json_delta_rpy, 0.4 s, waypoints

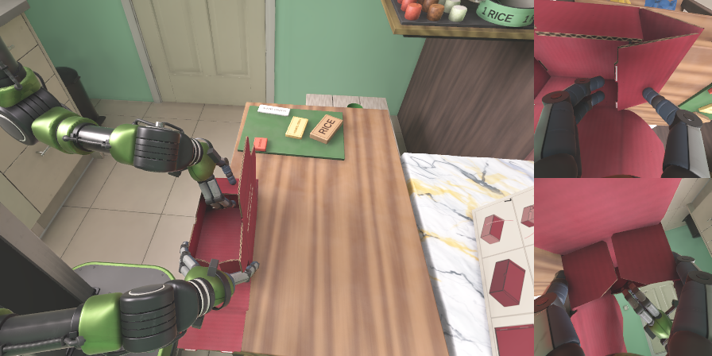R 466 29 46, -9 78 -62, -98 5 20, 126, tips 0 -82 140, 12 66 147, -12 71 146. L 471 185 81, 44 0 -90, 1 100 1, 53, tips 0 36 146, 12 -33 147, -12 -33 147. Base. Camera 599 -277 663, -5 66 -75, 100 7 -1

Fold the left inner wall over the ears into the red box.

{"right": {"position": {"x": 0.6, "y": 3.0, "z": -1.4}, "rotation": {"roll": 0.1, "pitch": 0.8, "yaw": 0.0}, "grip": 0.94, "thumb": {"thumb_x": 0.0, "thumb_y": 26.0, "thumb_z": 9.0}, "index": {"index_x": 0.0, "index_y": -24.0, "index_z": 3.2}, "middle": {"middle_x": 0.0, "middle_y": -16.0, "middle_z": 4.3}}, "left": {"position": {"x": -5.3, "y": 22.8, "z": 39.8}, "rotation": {"roll": -26.5, "pitch": 2.1, "yaw": -10.6}, "grip": 0.22, "thumb": {"thumb_x": 0.0, "thumb_y": -23.5, "thumb_z": -4.3}, "index": {"index_x": 0.0, "index_y": 0.0, "index_z": 0.2}, "middle": {"middle_x": 0.0, "middle_y": -0.2, "middle_z": -0.1}}, "base": {"forward": 0.1, "left": 0.0, "turn_left": 0.0}}
